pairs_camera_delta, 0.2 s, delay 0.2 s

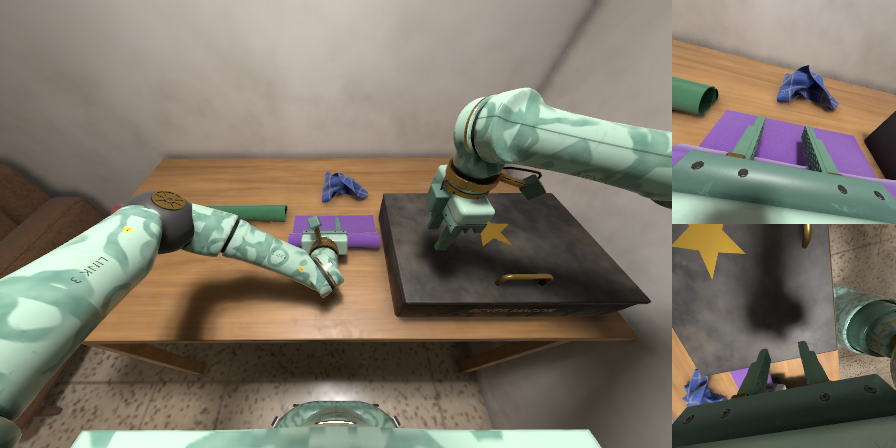R 197 19 431, 1 64 77, 0 77 -64, 40. L -28 -6 644, 0 -54 84, 100 0 0, 52. Base. Head 0 50. Camera 528, 0 -64 -77

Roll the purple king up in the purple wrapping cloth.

R: position x=+0 y=+0 z=+0 | L: position x=+0 y=+5 z=-22 rotation rx=+0.4 ry=-0.1 rz=+0.1 | base forward=+0 left=+0 turn_left=+0.0 | head pan=-0.1 tilt=+0.0
